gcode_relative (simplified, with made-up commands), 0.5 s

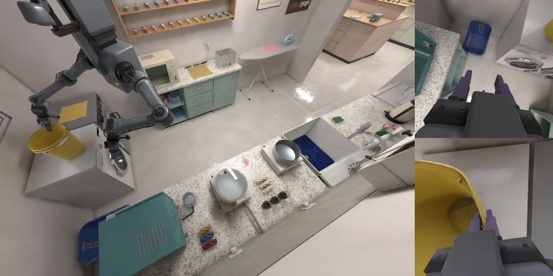R 617 -575 1079, 41 -8 -91, -35 -94 -7, 14. L 446 268 1217, 48 -20 -85, -40 -92 -1, 54. Base. Camera 432 1069 2045, -45 -33 -83, -56 83 -3

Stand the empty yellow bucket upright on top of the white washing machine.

T1 G91 G1 X0.7 Y0.2 Z-3.8 A0.3 B-0.6 C0.0 S0.0
